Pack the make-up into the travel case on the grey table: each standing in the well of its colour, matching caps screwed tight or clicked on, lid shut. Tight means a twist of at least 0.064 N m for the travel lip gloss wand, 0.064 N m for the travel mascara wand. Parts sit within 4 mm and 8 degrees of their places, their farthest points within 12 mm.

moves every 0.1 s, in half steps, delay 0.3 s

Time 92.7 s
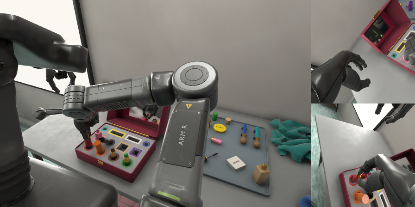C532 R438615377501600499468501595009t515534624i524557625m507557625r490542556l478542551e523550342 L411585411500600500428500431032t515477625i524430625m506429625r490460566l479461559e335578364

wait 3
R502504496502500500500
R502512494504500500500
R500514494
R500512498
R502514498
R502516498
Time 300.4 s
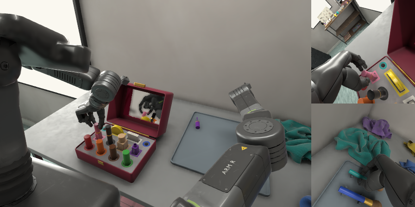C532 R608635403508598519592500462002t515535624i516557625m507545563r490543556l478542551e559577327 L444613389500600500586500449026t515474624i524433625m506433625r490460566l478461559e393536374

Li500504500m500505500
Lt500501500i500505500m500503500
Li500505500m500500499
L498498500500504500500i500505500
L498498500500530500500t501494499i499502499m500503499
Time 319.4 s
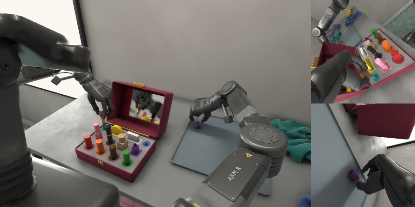C532 R548631422506591540401500514019t515523625i515571626m507544574r490541566l479540559e560581327 L446607402502600503410500543025t515475624i524435625m506434626r490459559l478459553e357570380

L524458467486462505500r500500502
L526468465486462505500r500500502
L526472465488462503500l501500501
L524472465488462503500
L524474465486460505500e507466490
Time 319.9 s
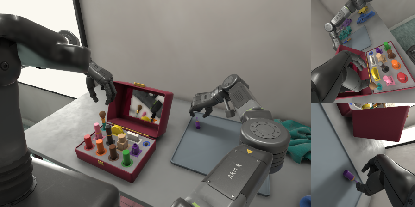C532 R548625422506591540401500514020t515523624i515571625m507544574r490541566l479540559e560578327 L451589396499600495402500520032t515477624i524430625m507430626r490460564l478460558e359561378

L524474465486462505500l500501501e509460487
L524474465488462505500
L524474467488462503500
L524478469486462503500
L525480473486462505500
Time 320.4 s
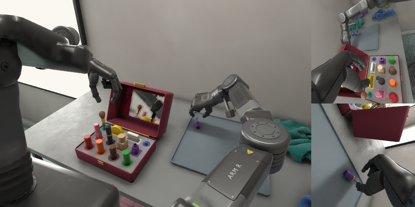C532 R548625422506591540401500514020t515523624i515571625m507544574r490541566l479540559e560578327 L458583387499598483401496485032t515477624i524430625m507430626r490460566l479461559e361552376

L527482475488462505500
L527482475488460505500e523460485
L527484477486460505500e525458483
L527486479486462503500
L529488482488462503500
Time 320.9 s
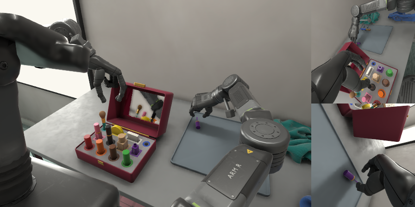C532 R548625422506591540401500514020t515523624i515571625m507544574r490541566l479540559e559578327 L465578379503596472412489454032t515477624i524430625m507430626r490460566l479461560e365543373

L529492486488462505500
L529494488488462505500
L530494490488462505500
L532496490486462503500e541468484
L532498492486462503500
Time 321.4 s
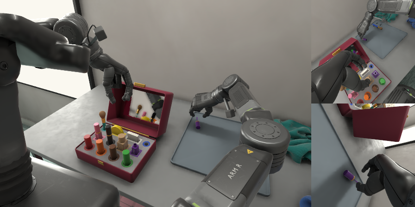C532 R548625422506591540401500514020t515523624i515571625m507544574r490541566l479540559e559578327 L473575374511592463433479428032t515477624i524430625m507430626r490460566l479461560e372533368

L532502496488462505500
L532504500488462505500e548490500
L534506502488462503500e546500506
L534508504488462503500
L534510504488462505500
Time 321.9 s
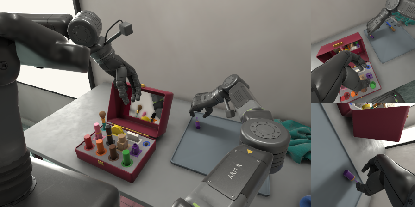C532 R548625422506591540401500514020t515523624i515571625m507544574r490541566l479540559e559578327 L482574372521588458462468413032t515477624i524430625m507430626r490460566l479461560e382526364

L534510506488462505500
L536512508486462505500
L537514510486462503500e554508505
L537514512488462503500e555514509
L537514510488462503500
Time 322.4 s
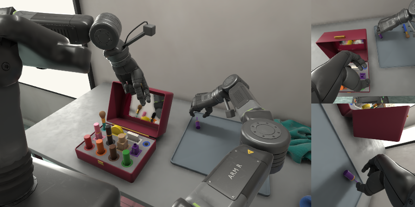C532 R548625422506591540401500514020t515523624i515571625m507544574r490541566l479540559e560578327 L492577374532585458494457410032t515477624i524430625m507430626r490460566l479461560e395524364

L535512510488462505500
L534514508488460505500
L534514508488462503500
L535514510488464503500
L531516510488468503500
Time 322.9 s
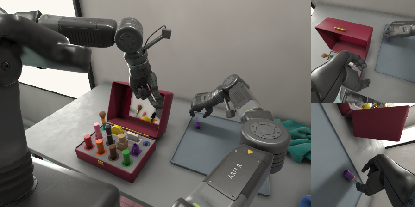C532 R548625422506591540401500514020t515523624i515571625m507544574r490541566l479540559e560578327 L502581377543581461526447419032t515477624i524430625m507430626r490460566l479461560e409526364

L524526507490474503500e542526508
L516532503494482502500e527534519
L506532500e511536527
L500522498500498500500e503530524
L496508498e501514512
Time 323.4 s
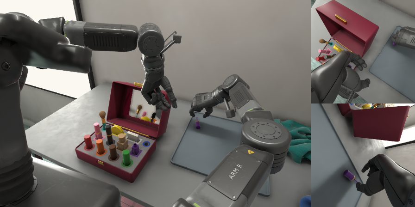C532 R548625422506591540401500514020t515523624i515571625m507544574r490541566l479540559e560578327 L512586380552579467550441437032t515477624i524430625m507430626r490460566l479461560e421530364

hold
hold
hold
L498498500
hold
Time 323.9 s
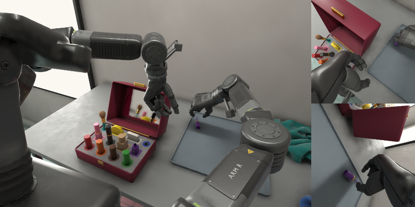C532 R548625422506591540401500514020t515523624i515571625m507544574r490541566l479540559e559578327 L513591380553579469553441439032t515477624i524430625m507430626r490460566l479461560e422535368

R496496498
R494496498
hold
hold
hold
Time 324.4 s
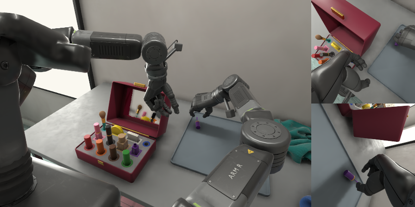C532 R548625422506591540401500514020t515523624i515571625m507544574r490541566l479540559e559578327 L513591380553579469553441439032t515477624i524430625m507430626r490460566l479461560e422535368

R498510498500496500500t500501500i500499500
R498526498500494500500t501505499i501495499m500499499r500500499
R498538498t500501500i501500500m500499500r500499500
R500538498t500504500i500496500m500500499r500500499
R498532498t499499501i499501501m500500501r500500501
R498524498t500502500i500498500m499500500r500500499
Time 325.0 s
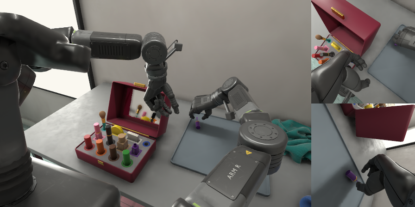C532 R547629422504591540401500511016t515525624i515568625m507543574r490541566l479540559e559579328 L513591380553579469553441439032t515477624i524430625m507430626r490460566l479461560e422535368

Rt500498500i500502500m500500501r500500501
R498502498i500501500
hold
hold
hold
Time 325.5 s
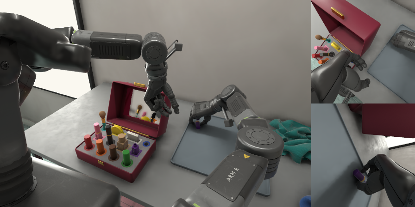C532 R548636422505591540401500511016t515525624i515569625m506543574r490540566l479540559e559584328 L513591380553579469553441439032t515477624i524430625m507430626r490460566l479461560e422535368

Rt500504500i500495500
R496500498
Rt500504500i500495500
Rt500503500i500495500
Rt500503500i500495500
Rt500503500i501494500
Rt500503500i501494500
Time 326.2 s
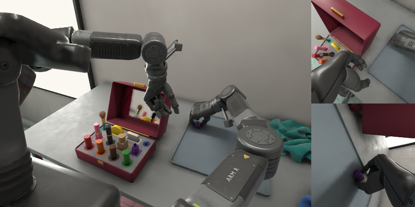C532 R548636422504591540401500511011t515528624i515565626m507543574r490540566l479540559e559584328 L513591380553579469553441439032t515477624i524430625m507430626r490460566l479461560e422535368

Rt500501500i501496499
Rt500505498i501493497m500500499r500500498
Rt501509497i502489496m500500497r500500497l500500497
Rt501511497i502488496
R498488496t501507498i501491497m500500497r500500497l501500497 L492492498500496500500
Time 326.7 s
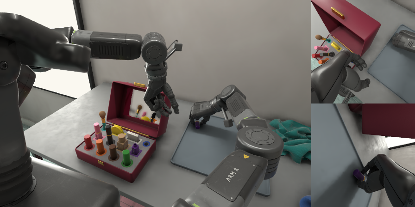C532 R547636422504591540401500511008t515530624i516561626m507543574r490540566l479540559e559584328 L513591380553579469553441439032t515477624i524430625m507430626r490460566l479461560e422535368

R498472496t501508498i501490497m500500497r500500497l501501498 L480482501500492500500
R494456494498504502500t501507499i501492498m500500497r500500497l501501498e502476496 L466468506500488500500
R483452487494514506500t500504499i500496499m500500497r500500497l500500498e513470485 L454458506500482498500
R477454479493522510500m500500497l500500498e523472473 L446448509500478498500
R475456473491528515500i501496499r500501498e528476464 L440444509500474500500
